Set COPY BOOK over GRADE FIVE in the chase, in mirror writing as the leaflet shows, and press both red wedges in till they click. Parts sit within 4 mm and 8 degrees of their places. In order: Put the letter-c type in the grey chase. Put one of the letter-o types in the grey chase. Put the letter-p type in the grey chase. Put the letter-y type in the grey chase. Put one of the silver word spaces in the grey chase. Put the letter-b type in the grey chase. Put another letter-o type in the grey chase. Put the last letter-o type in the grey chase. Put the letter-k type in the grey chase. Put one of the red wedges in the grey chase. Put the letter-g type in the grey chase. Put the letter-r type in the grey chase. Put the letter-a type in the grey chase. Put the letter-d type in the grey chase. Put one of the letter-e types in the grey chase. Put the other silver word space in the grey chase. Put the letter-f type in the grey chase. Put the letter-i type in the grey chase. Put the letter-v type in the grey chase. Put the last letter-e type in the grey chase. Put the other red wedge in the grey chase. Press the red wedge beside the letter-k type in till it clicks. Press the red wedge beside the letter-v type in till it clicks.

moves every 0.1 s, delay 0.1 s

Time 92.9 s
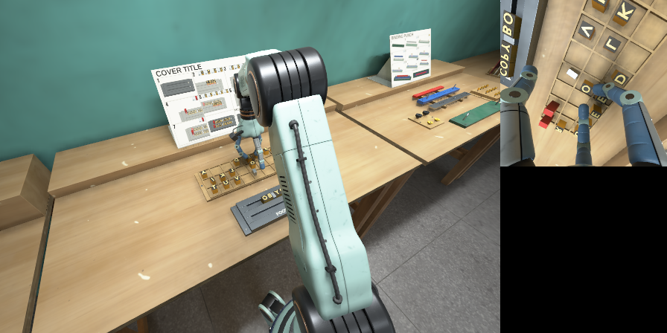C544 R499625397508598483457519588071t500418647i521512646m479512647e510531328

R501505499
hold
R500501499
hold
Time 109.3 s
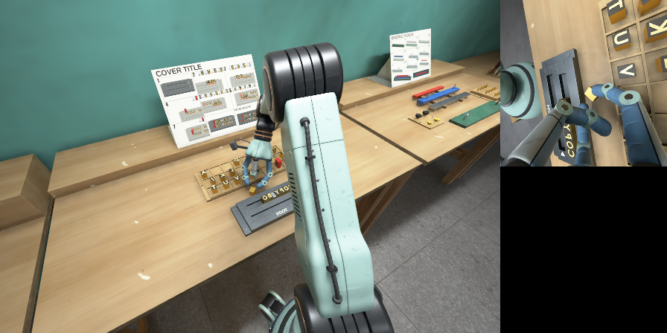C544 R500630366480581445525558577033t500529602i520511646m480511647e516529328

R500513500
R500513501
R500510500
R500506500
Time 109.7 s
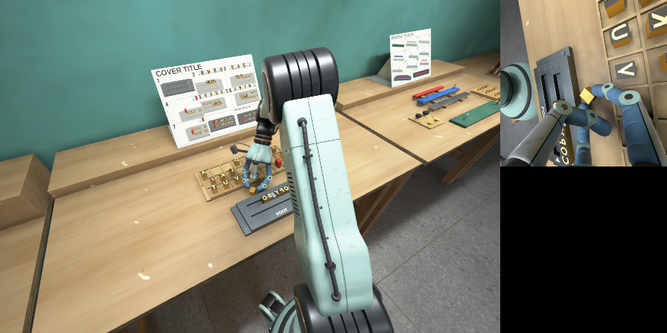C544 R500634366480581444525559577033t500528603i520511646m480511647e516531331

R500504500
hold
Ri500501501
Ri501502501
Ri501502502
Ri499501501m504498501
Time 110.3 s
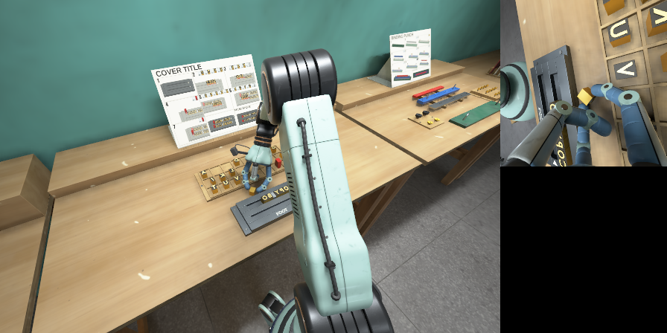C544 R500635366480581445525559577033t500529602i520511647m480511647e516532331

Ri496499501
Ri495500501
Rm504497499
Ri494500500m503498499
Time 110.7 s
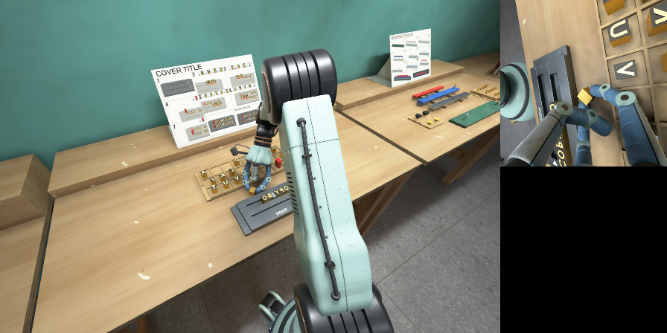C544 R500635366480581445525559577028t500529602i517510648m484509648e516532331

Ri493498499m504497499
Ri492497497m506497498
Ri493497497m508497497
Ri495497497m509498496
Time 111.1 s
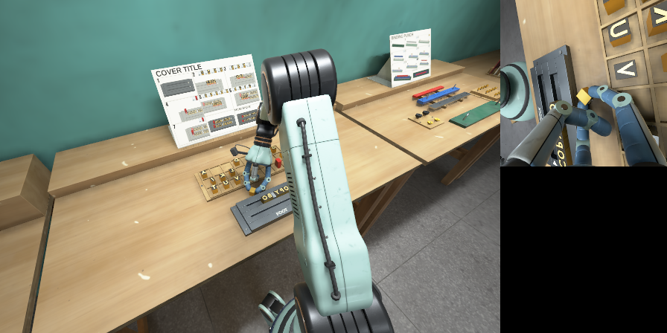C544 R500636366480581445525559577026t500528603i514508648m484507648e516532331

Ri496498498m510499496
Ri496499498m511501496
Ri496500498m511501496
hold
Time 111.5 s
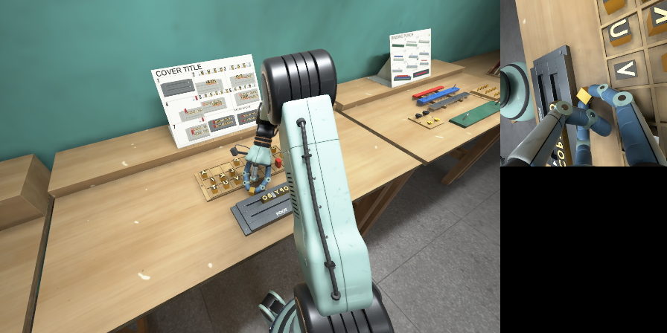C544 R500636366480581445525559577026t500529602i516508648m487508647e516532331

hold
R500498500
R500497500
R500496500502499499500
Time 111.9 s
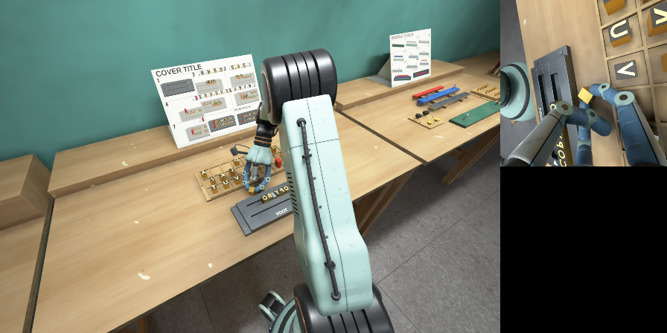C544 R500635366480581444525559577027t500528603i518509648m488509646e516532331

R500494500504498499500
R499492499506496498500
R499492499507495497500
R500491501509495497500
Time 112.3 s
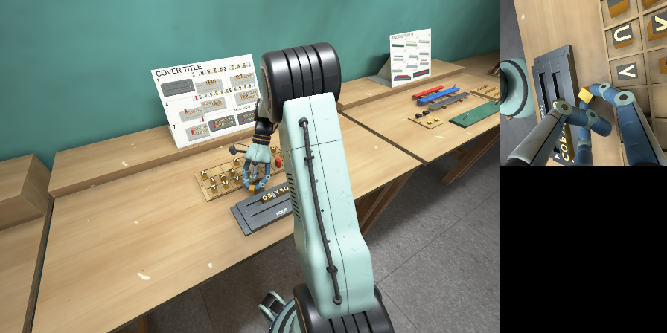C544 R500633366484585449523553582027t500529602i518509648m488510646e515529328

R501490502511495497500
R502490503512494497500
R502490505513493498500
R502491508513493498500
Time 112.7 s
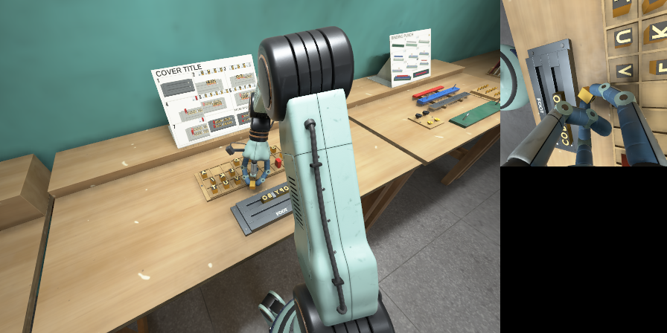C544 R501629367492593463518538591027t500528603i518509649m488509646e514523320

R503493509514493497500
R504494510515492498500
R504495511515492498500
R504496511516492499500
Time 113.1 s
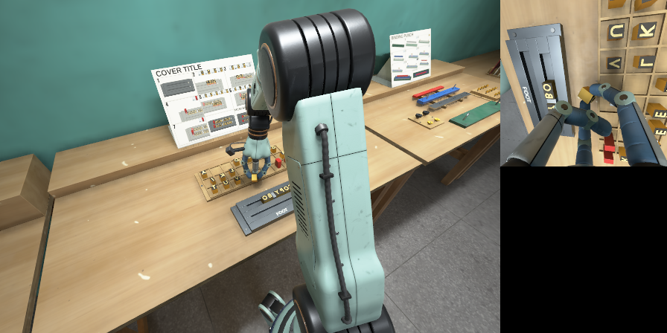C544 R502626373498599485506515599027t500529603i518509649m488509646e514517310

R505497512517492499500
R506498512517492500500
R505498512517492500500
R505499512517491501500
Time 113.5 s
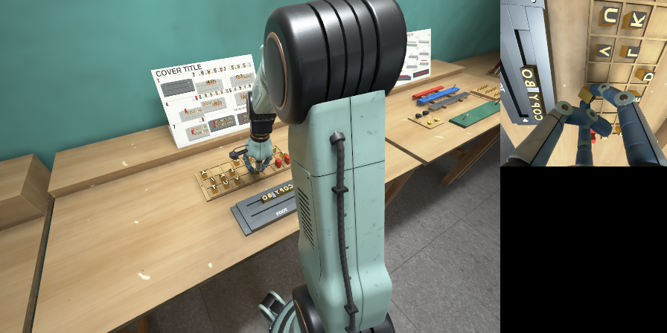C544 R505625379498599510494490599027t500529602i518509649m488509646e515513302

R505500512517491501500
R506501513517491502500
R506502513517492503500
R506503513516492503500
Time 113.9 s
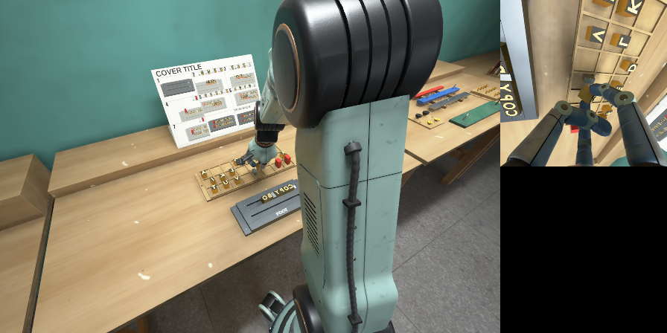C544 R506626384493595531483469593027t500528603i518509648m489509646e517512298

R505502512515492503500
R505502511513493503500
R505503509511494503500
R505503509510495503500
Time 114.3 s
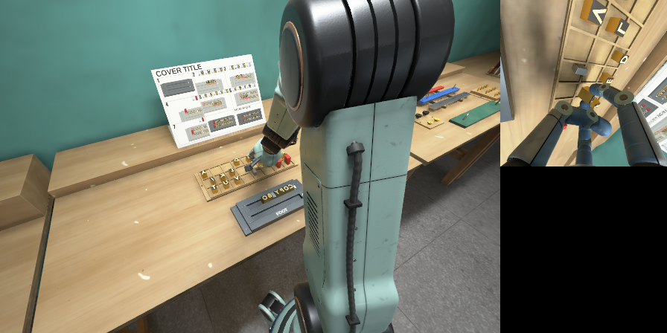C544 R508627390484585550475448582027t500529602i518508648m489509646e518512298

R504503509510495503500
R504503510511494504500
R505504510513493504500
R505504511513494504500
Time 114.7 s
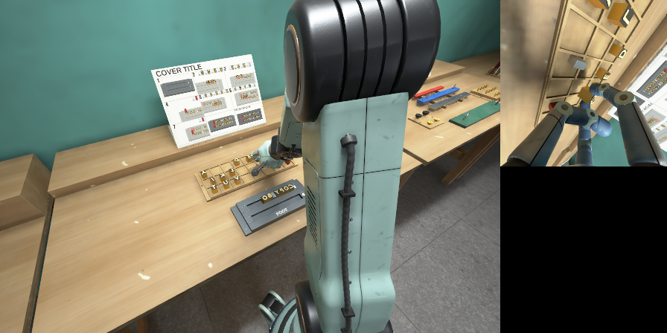C544 R510628394476577559472437572026t500528603i518508648m489509646e519513301

R505504510512494504500
R504505508511494504500
R503506505510495504500
R502506504509495504500
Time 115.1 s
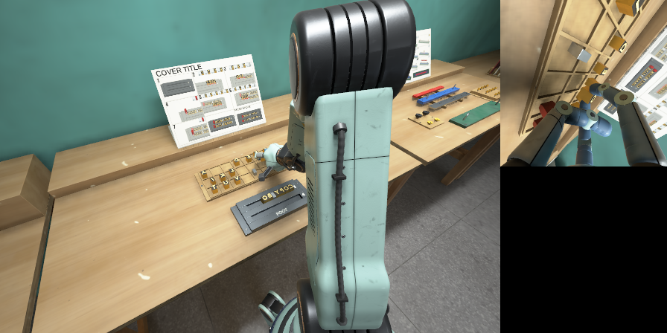C544 R511631398465564569471423557026t500529602i518508648m489509646e522517311

R502505502506497503500
R501503501503499502500
R500503500
R500503500
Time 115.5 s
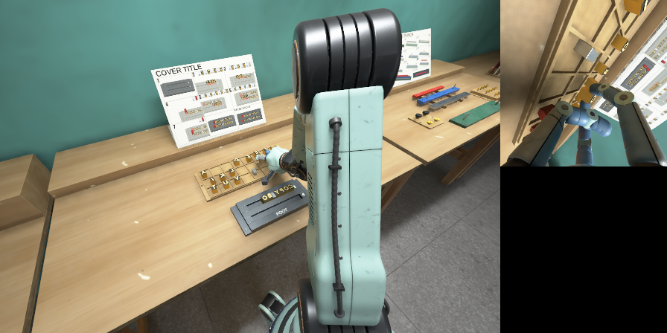C544 R512632399461558571472419551026t500528603i518508648m489509646e523519315

R500503500
hold
hold
hold
R500500500500499500500
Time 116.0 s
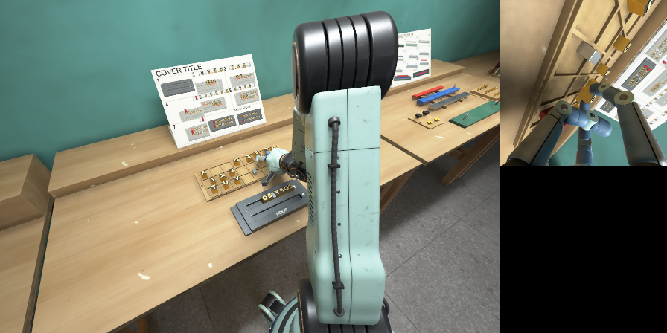C544 R512633399461558571472419551026t500529603i518508648m489509646e523519316

R501502501499496503500
R502505501498492506500
R502507502498492506500
R501506501499494505500
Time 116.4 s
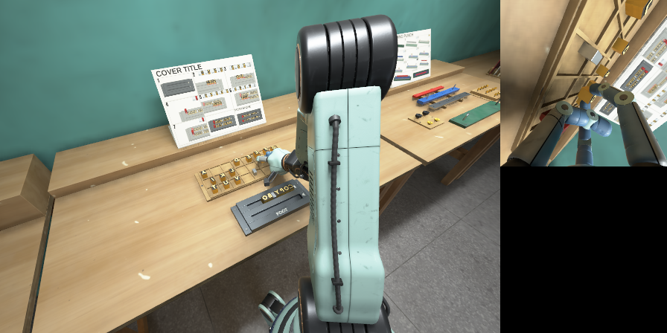C544 R512634399454557568473418551026t500529602i518508648m489509646e526521319

R500504500
R501503499
hold
hold
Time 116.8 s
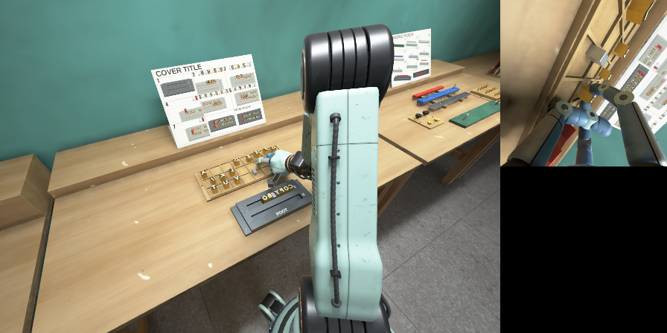C544 R512636399448556565474418550026t500528603i518508648m489509646e528523323

hold
Ri499500500m496502500
Ri499500500
Ri499500500
Rm497503499
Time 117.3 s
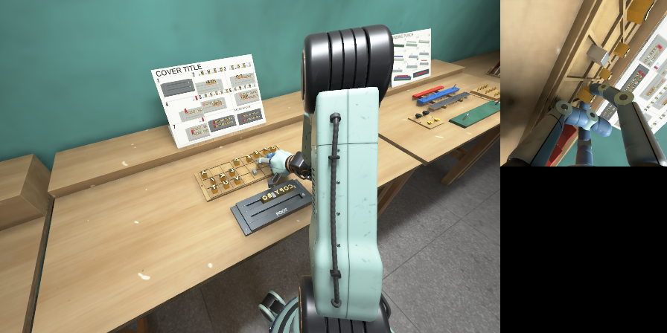C544 R512636399448556565474418550028t500529602i518508649m486510646e528523323

Ri501500500m496503500
Ri501500500m497502500
hold
Ri500501500
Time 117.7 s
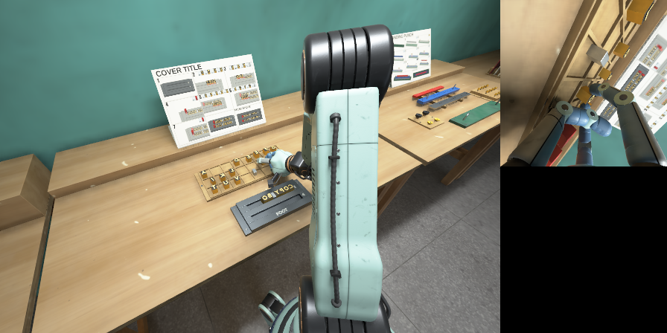C544 R512636399448556565474418550032t500529602i519508649m482513646e528523323

Ri501502499m499499501
Ri502503499
hold
Ri500502499m499499500
Ri500501499
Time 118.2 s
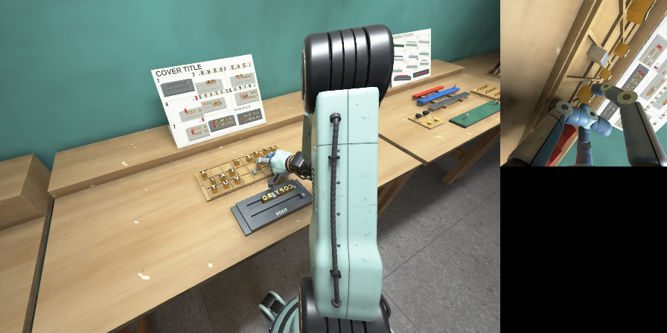C544 R512636399448556565474418550033t500528603i520511647m481512647e528523323

R500500500499500500500
R499498500499501500500
R499496500497505498500
R498495499493510495500
R497495498490514494500
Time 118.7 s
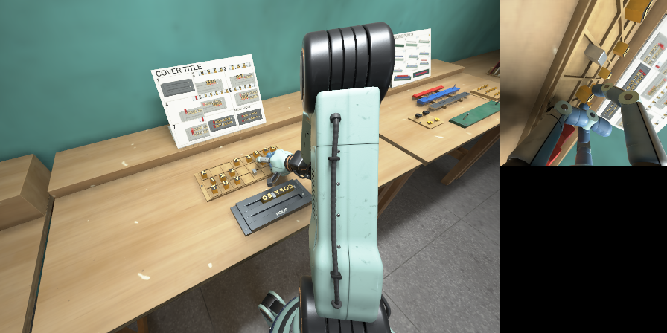C544 R512635399451558565474419553034t500529602i520511647m480512647e527522321

R496494499489517494500
R496493500487519494500
R496492499486519495500
R497494499489514497500
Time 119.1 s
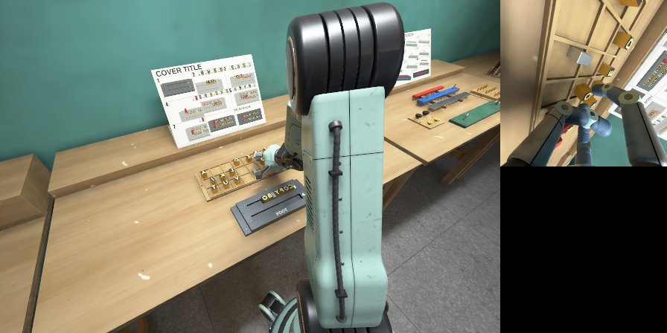C544 R511633399472572563482431570034t500529603i520511647m480512647e520516310

R499496500494509498500
R499498501495506499500
R499498500495506499500
R499498500495506499500
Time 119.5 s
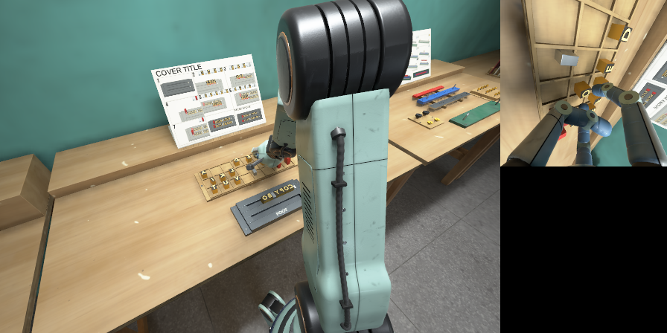C544 R511632398485580558492441580034t500529603i520511647m480512647e518515306

R499498500496506499500
R499498500496505500500
R499498500496506500500
R499498500494507500500
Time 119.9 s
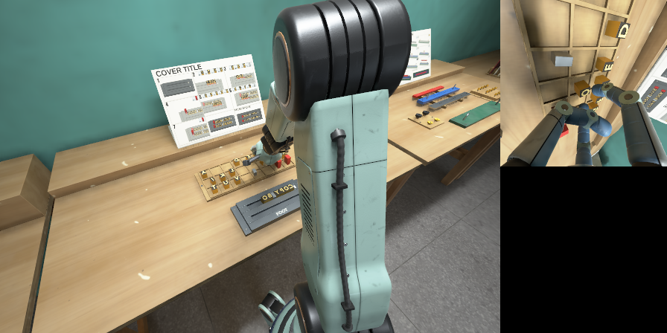C544 R510630398490584554498446584034t500529602i520511647m480512647e517514305

R498497501494508500500
R500498501493509499500
R500498501493509499500
R500498501493509500500
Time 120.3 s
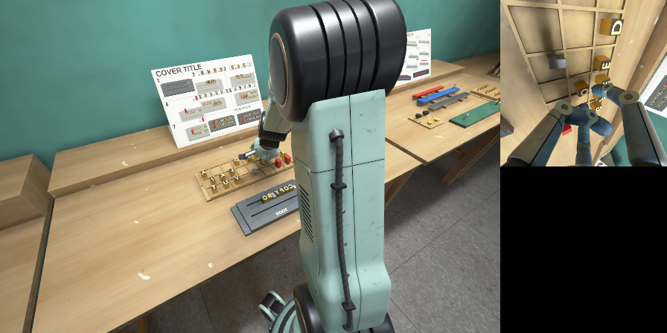C544 R510629399498589546509454589034t500528603i520511647m480512647e516515306

R499497501490513501500
R499495502486519502500
R499495504483523503500
R500496505482523505500
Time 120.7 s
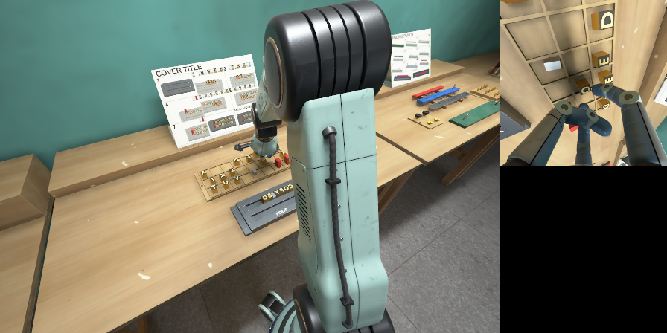C544 R510628399505595530530470590034t500529602i520511647m480512647e515518311

R500497505483523507500
R500498505485522508500
R501499505486521508500
R502500504488519509500
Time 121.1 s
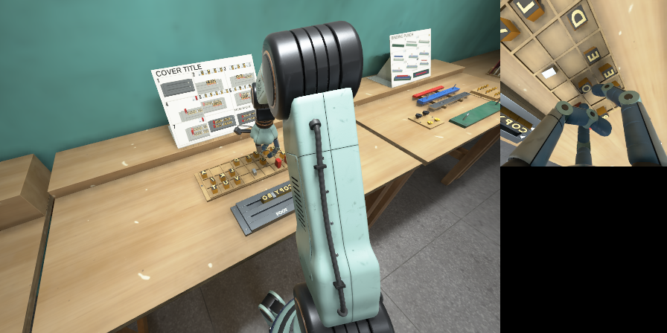C544 R510627400502600508558492581034t500528603i520511647m480512647e515522319

R501501504489517509500
R501502503491515508500
R501502502493512507500
R500502501496508505500
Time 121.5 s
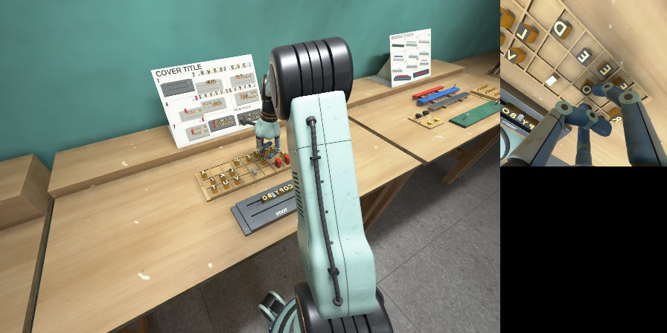C544 R510627401490599492577513562034t500529602i520511647m480512647e518528327

R500502500498505503500
R499503499
R499503499
hold
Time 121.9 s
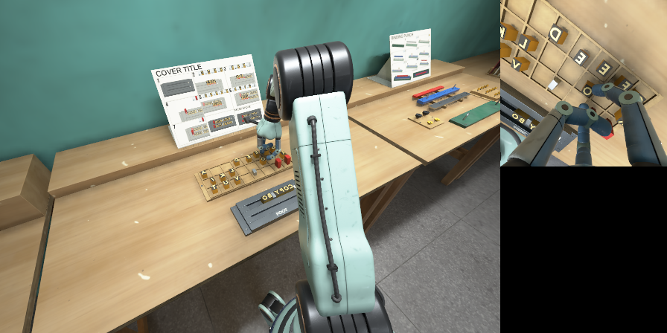C544 R510628401484598489581519555034t500529603i520511647m480512647e520529329

hold
hold
hold
Rt500494513i501501500m498501500
hold
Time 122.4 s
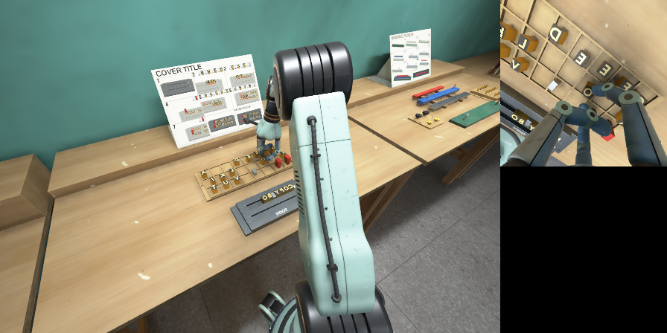C544 R510628401484598489581519555034t500528603i520511647m480512647e520529329

Rt500494513
Rt500493510
Rt500491512
Rt500491512
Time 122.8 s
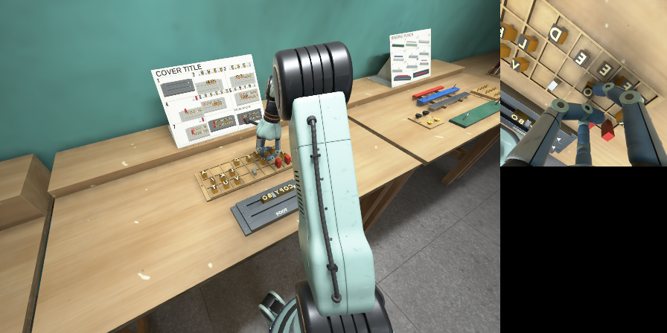C544 R510628401484598489581519555030t500520619i521512647m479513647e520529329

Rt500490510
Rt500490509
Rt500488511
Rt500488510
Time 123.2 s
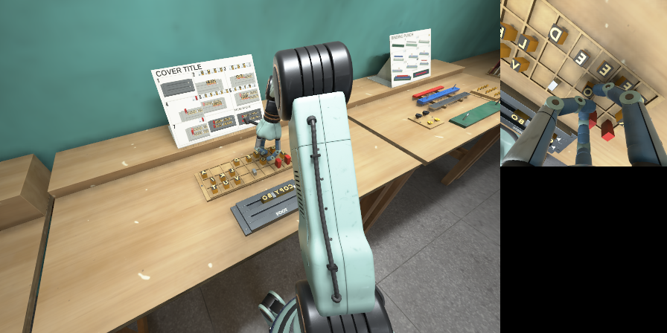C544 R510628401484598489581519555024t500510631i521512647m478513647e520529329

Rt500487509
Rt500486508
Rt500499500
Rt500494501
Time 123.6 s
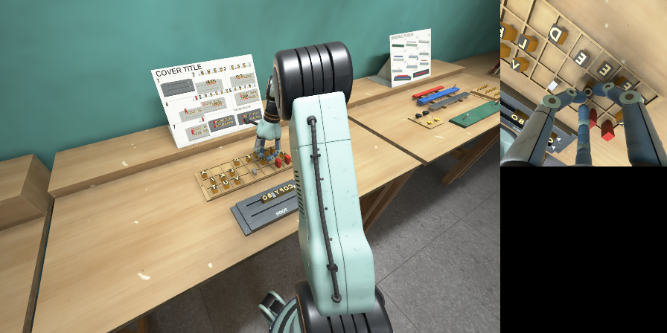C544 R510628401484598489581519555022t500492644i521512647m478513647e520529329

Rt500494501
Rt500488505
Rt500488504
Rt500488504
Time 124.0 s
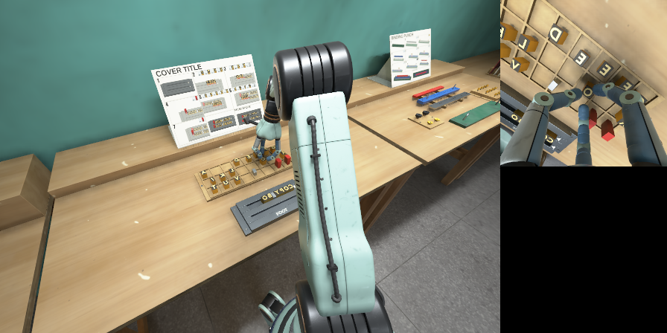C544 R510628401484598489581519555026t500487646i521512647m478513647e520529329

Rt500488503
Rt500488503
Rt500488502
Rt500488502
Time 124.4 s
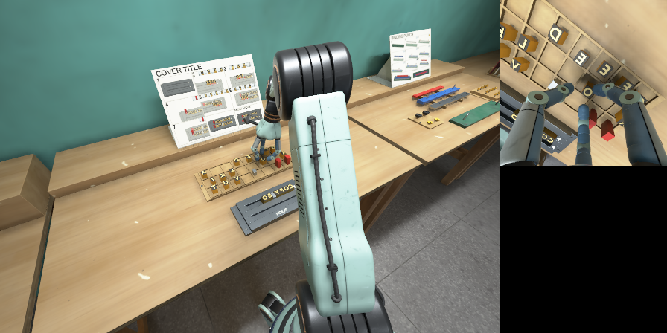C544 R510628401484598489581519555037t500471650i521512647m478513647e520529329

Rt500487501
Rt500487501
Rt500487500
Rt500487500
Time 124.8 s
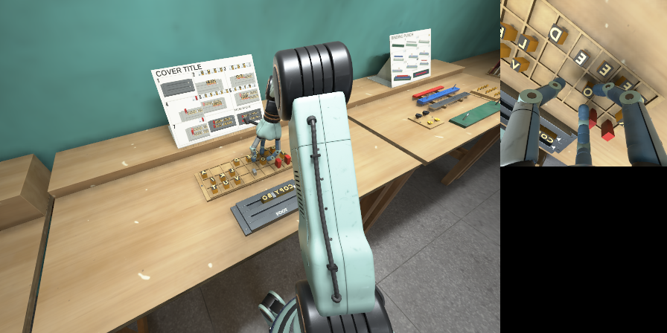C544 R510628401484598489581519555046t500457652i521512647m478513647e520529329

R499505501t500487499
R497509501t500487499
R496510500t500487498
R497509498t500487498
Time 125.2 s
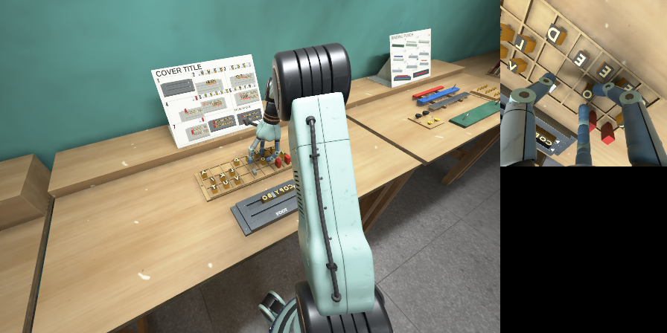C544 R509631401484598489581519555057t500439651i521512647m478513647e519530330

R498507498t500490498
R499504499t500492498
R499502500t500494499
Rt500495499
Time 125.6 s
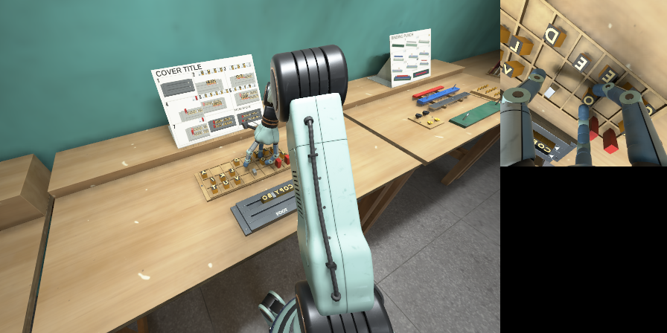C544 R508633401484598489581519555066t500427649i521512647m478513647e519531331

Rt500496499i501500500
Rt500495499i502500500
Rm504498501
Rt500496499i497497500
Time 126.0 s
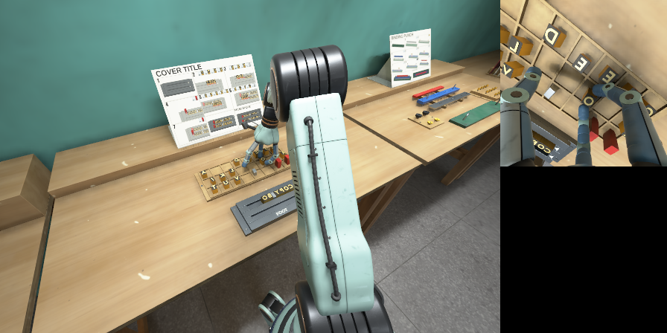C544 R508633401484598489581519555069t500422648i521512647m478513647e519531331

Rt500496499i497498501
Rt500495498i496498501m505497499
Ri496498500
Rt500496498i496498499m503498499
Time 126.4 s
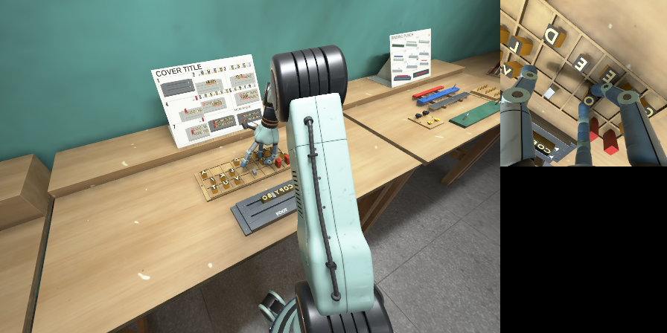C544 R508633401484598489581519555068t500416646i519510647m483510648e519531331

Ri495498499m504498499
Ri493497498m505497498
Ri493498498m507497497
Ri491498497m508498497
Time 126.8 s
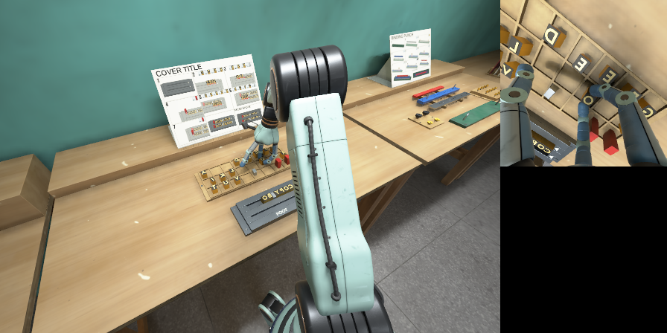C544 R508633401484598489581519555067t500413645i517509647m483508647e519531331

Ri491499496m509499496
Rm510500496
hold
R500498499
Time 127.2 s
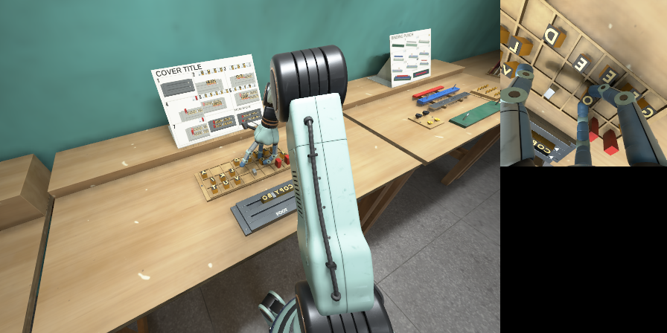C544 R508633401484598489581519555067t500413645i516508647m484508647e519531331

R500491497
R500483491501500501500
R498481476503501501500
R497483460504502502500
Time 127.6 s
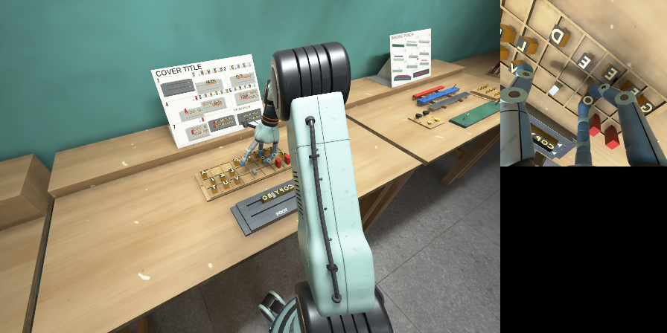C544 R508630399484598490581519555067t500413645i517508647m484509647e519528328

R496487449504502502500
R496492446504502502500
R495496444504502503500
R495498444504501503500
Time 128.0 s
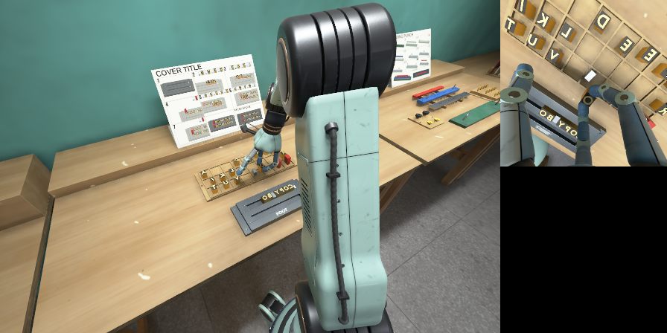C544 R506624379481598497582518554067t500413645i517508647m484509647e518516308

R495500445504501502500
R495501450504502502500
R497502462
R498503475501501501500
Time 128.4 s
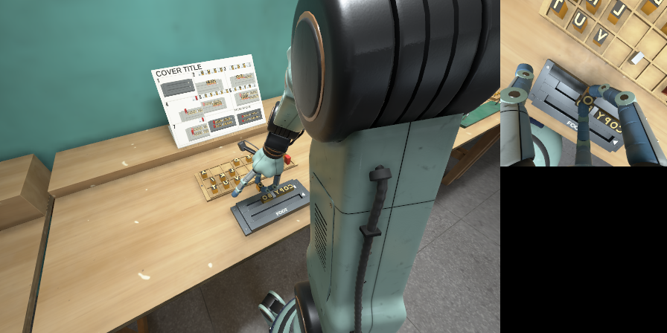C544 R504624356477597505583517553067t500413645i517508647m484509647e519508286

R499504488
R500504496
hold
hold
